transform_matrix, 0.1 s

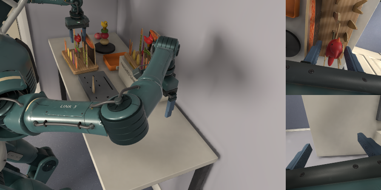R 468 -293 240, 0 0 -100, 0 100 0, 110. L 483 421 145, -1 0 -100, -100 8 1, 54. Base. Camera 15 -776 783, 49 61 -62, 82 -56 10
right matrix: -1.000 0.000 0.000 0.468 0.000 1.000 0.001 -0.293 0.000 0.001 -1.000 0.240; gripper: 0.110
left matrix: -0.076 -0.997 -0.007 0.483 -0.997 0.076 0.005 0.421 -0.004 0.008 -1.000 0.145; gripper: 0.054
base: 0.000 0.000 0.000

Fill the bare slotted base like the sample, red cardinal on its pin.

left matrix: -0.076 -0.997 -0.009 0.484 -0.997 0.076 0.004 0.421 -0.004 0.009 -1.000 0.144; gripper: 0.056
